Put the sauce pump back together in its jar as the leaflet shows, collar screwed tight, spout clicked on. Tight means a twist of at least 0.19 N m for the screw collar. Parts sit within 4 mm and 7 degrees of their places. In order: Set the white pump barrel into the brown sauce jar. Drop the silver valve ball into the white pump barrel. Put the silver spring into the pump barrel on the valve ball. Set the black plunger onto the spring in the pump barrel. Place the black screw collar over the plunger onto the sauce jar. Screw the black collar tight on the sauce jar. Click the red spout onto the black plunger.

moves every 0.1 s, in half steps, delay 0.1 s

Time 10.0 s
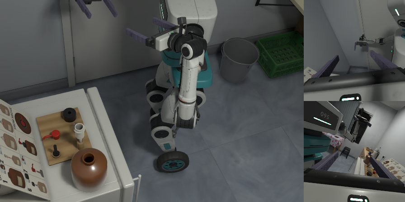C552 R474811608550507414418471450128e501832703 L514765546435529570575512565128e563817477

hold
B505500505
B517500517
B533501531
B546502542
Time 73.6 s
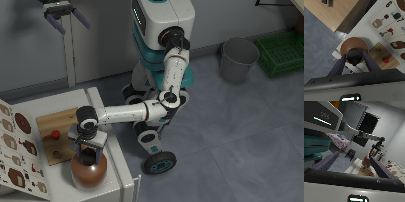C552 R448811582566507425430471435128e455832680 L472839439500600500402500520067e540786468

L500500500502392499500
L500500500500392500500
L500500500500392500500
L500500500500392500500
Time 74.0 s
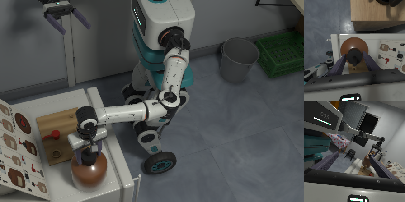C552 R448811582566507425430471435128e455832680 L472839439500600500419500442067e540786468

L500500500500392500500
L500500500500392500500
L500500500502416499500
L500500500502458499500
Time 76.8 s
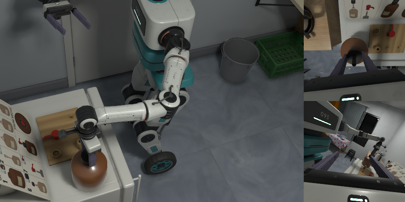C552 R448811582566507425430470435128e455832680 L472839439500600500461500592056e540786468

L500504500503608500500
L500506500503608500500e504494502
L500506500503608500500
L500506500502608499500
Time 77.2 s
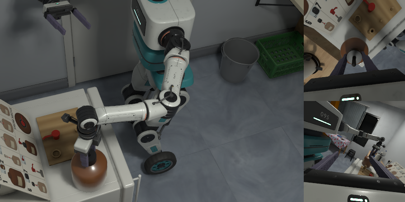C552 R448811582566507425430470435128e455832680 L472839439500600500540500592056e540786468

L500506500502608499500
L500506500502608499500
L500506500502608499500
L500506500502608499500
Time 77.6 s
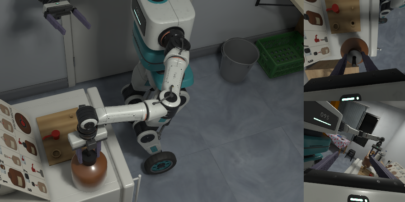C552 R448811582566507425430470435128e455833680 L472839439500600500594500534056e540786468

L500506500502608499500
L500506500502608499500
L500506500500608500500
L500508500500608500500e499496498
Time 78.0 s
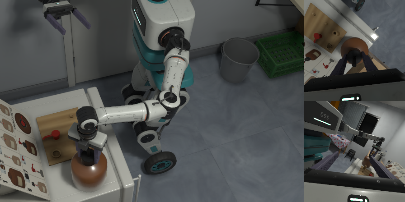C552 R448811582566507425430470435128e455833680 L472839439500600500589500455056e540786468

L500508500500584500500
L500506500500542500500
hold
hold
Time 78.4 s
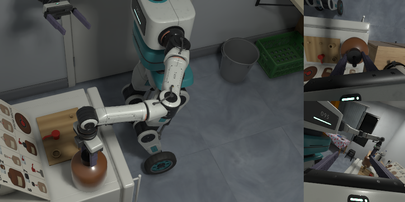C552 R448811582566507425430470435128e455832680 L472839439500600500557500418056e541786468

hold
L500506500502498499510
hold
hold
hold
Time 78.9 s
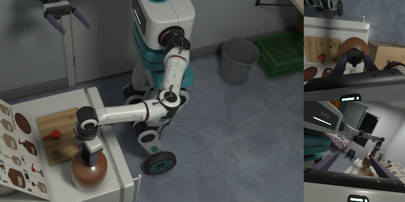C552 R448811582566507425430470435128e455832680 L472840439500600501557500418066e540786468

hold
hold
L500500500500476500500
L500500500500432500500
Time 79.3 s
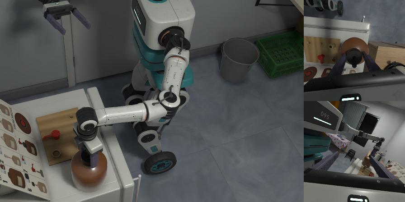C552 R448811582566507425430470435128e455832680 L472840439500600501559501420066e540786468

L500500500499402498500
L500500500499394498500
L500500500500392500500
L500498500500392500500
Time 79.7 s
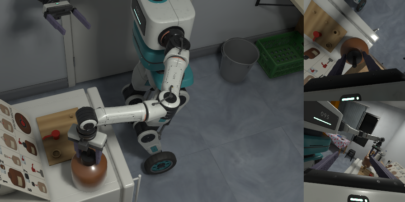C552 R448811582566507425430470435128e455832680 L472840439500600500598500478066e540786468

L500498500500392500500
L500500500500392500500e500494500
L500500500500392500500
L500498500500392500500
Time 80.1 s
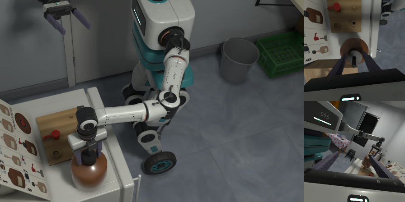C552 R448811582566507425430471435128e455832680 L472840439500600500583500556066e540786468

L500500500500392500500
L500500500500392500500
L500500500500392500500
L500500500500392500500
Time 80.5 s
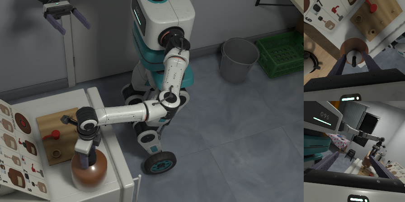C552 R448811582566507425430470435128e455832680 L472840439500600501516499599066e540786468

L500500500500390500500
L500498500500390500500e503494500
L500498500500392500500
L500498500500392500500
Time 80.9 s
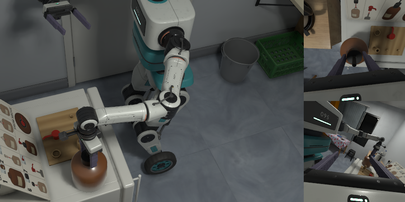C552 R448811582566507425430471435128e455832680 L472839439500600500438499578066e541786468

L500500500502392499500
L500500500502392499500
L500500500499392498500
L500500500499392498500
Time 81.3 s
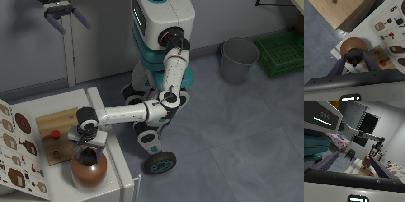C552 R448811582566507425430471435128e455832680 L472839439500600501400500508066e540786468

L500500500500392500500
L500500500500392500500e503494500
L500500500500392500500
L500498500500392500500
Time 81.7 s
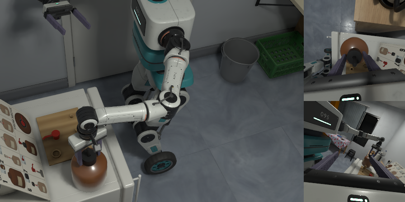C552 R448811582566507425430470435128e455832680 L472839439500600500426500433066e541786468

L500500500502392499500
L500500500502392499500
L500500500500416500500
L500500500500460500500
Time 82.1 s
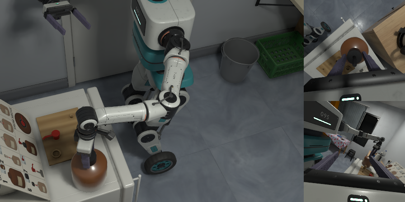C552 R448811582566507425430471435128e455832680 L472839439500600501496501400066e540786468

hold
L500500500
L500500500500500500484
hold
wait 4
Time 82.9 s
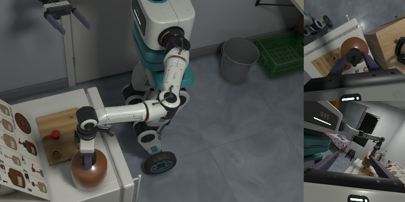C552 R448811582566507425430471435128e455832680 L472839439500600501506501400066e540786468

hold
hold
L500500500500524500500
L500502500500564500500
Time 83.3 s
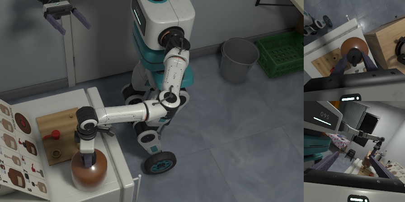C552 R448811582566507425430470435128e455832680 L472839439500600501506501400057e540786468

L500502500500590500500
L500504500500598500500
L500504500500600500500e503496500
L500506500500600500500
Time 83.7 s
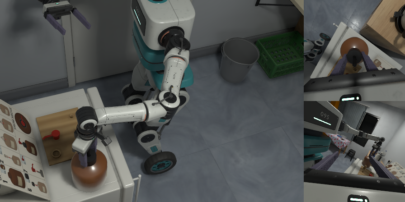C552 R448811582566507425430470435128e455832680 L472839439500600501449501414057e540786468

L500508500500600500500
L500508500500600500500
L500510500501600502500
L500510500501600502500
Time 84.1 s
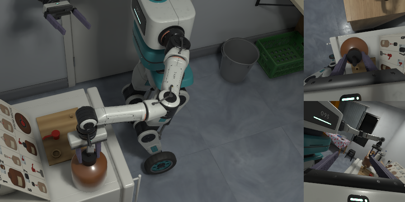C552 R448811582566507425430470435128e455832680 L472839439500600500404501472057e540786468

L500512500501600502500
L500512500501600502500
L500514500501590502500
L500514500501568502500
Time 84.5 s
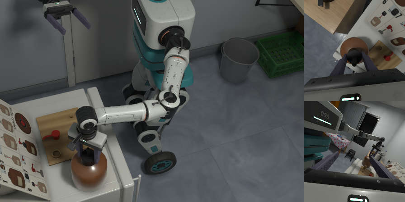C552 R448811582566507425430470435128e455832680 L472839439500600500411500546057e540786468

L500514500501554502500e507498499
L500514500501550502500
L500516500502550499500
L500516500502550499500
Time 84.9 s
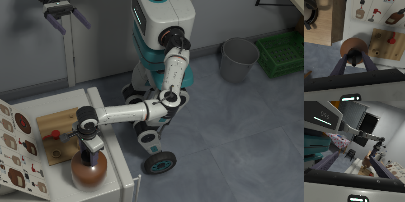C552 R448811582566507425430470435128e455832680 L472839439500600500440500580057e541786468

L500516500502540499500
hold
L500512500502506499504
hold
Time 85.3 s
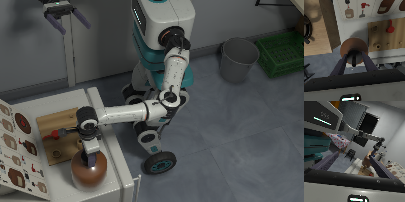C552 R448811582566507425430470435128e455832680 L472840439500600500461500592057e540786468

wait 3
L500512500500504500500
hold
hold
L500512500502504499517
hold
hold
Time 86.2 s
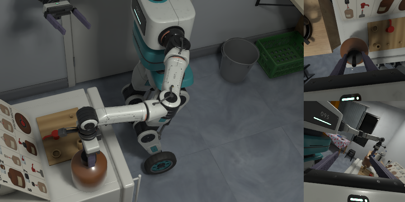C552 R448811582566507425430470435128e455832680 L472840439500600500462500593057e541786468

hold
L500512500
hold
L500496500
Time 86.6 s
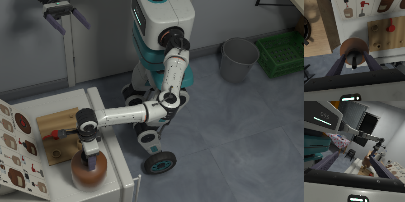C552 R448811582566507425430471435128e455832680 L472842439500600501463500593074e540786467

L500486500
L498472501
L497446503
L495424504
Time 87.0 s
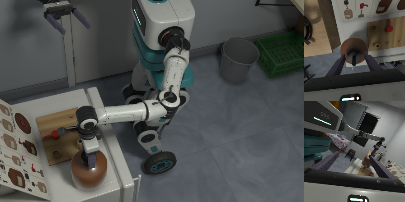C552 R448811582566507425430470435128e455832680 L472837439500600501464499593074e540786468

L487414513
L478418526
L462440542
L449470555
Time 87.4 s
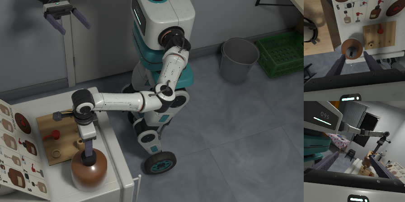C552 R448811582566507425430470435128e455832680 L468819443500600501464499593074e534779470

L441506564
L439536568500500500486e468502511
L442554565e474514509
L445564563e471520508
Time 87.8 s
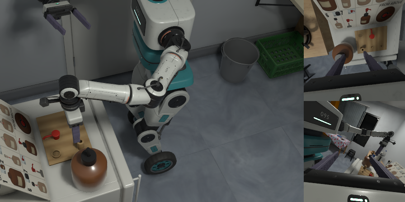C552 R448811582566507425430471435128e455832680 L456822457500600500464500593074e526778473

L447570559
L449574555
L452578552
L455580550
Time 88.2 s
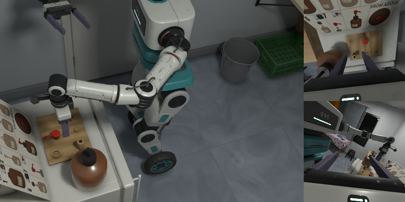C552 R448811582566507425430470435128e455832680 L444838470501600500463500593060e519782475

L457580548
L459580544
L467570535
L475554526
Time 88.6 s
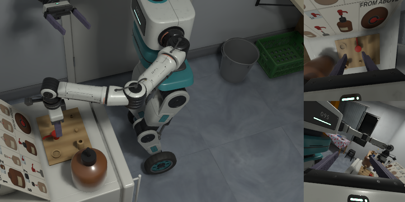C552 R448811582566507425430470435128e455832680 L435855480501600500463500593060e511789479

L486532517
L494516508
hold
L500502500
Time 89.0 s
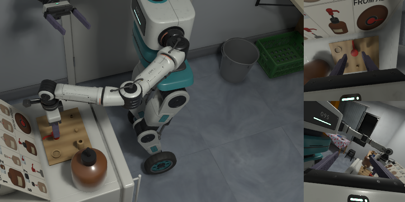C552 R448811582566507425430470435128e455832680 L432862483500600500463500593060e507793482

L500500500
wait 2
L500508500500500500494
L500520500
L500532500
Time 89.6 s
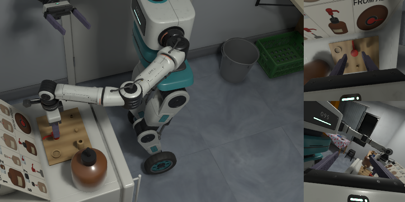C552 R448811582566507425430470435128e455832680 L432862483500600500463500593060e508793481

L501540502
L501536502
L500528500
L500516500
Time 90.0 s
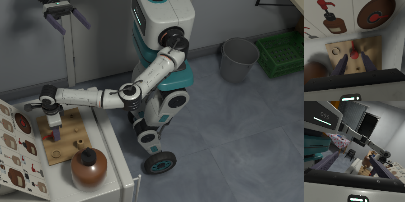C552 R448811582566507425430471435128e455832680 L433870483500600500463500593054e507797482

L498508501
hold
hold
L502500499500500500460
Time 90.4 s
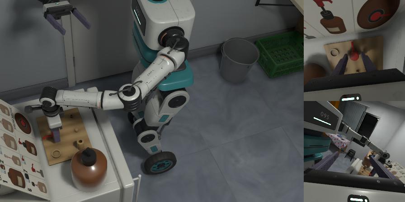C552 R448811582566507425430470435128e455832680 L432872484500600500464500593054e507798482

L502500499500500500460
L500500500500500500460
hold
L500500500500500500460
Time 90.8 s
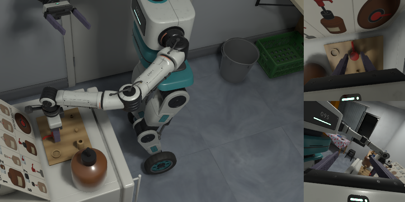C552 R448811582566507425430470435128e455832680 L432872483500600500464500593039e507798482

L500500500500500500490
L500500500500500500490
L500500500500500500490
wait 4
L500490500
L500476500
L503458497500502500500
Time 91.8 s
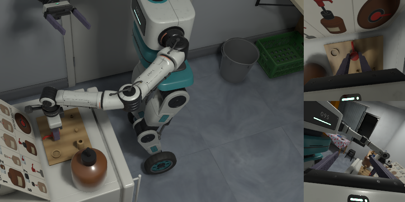C552 R448811582566507425430471435128e455832680 L432871483500600500464500593033e507797482

L508444494500506500500
L515440487500514500500
L525444480500522500500
L531448475500528500500
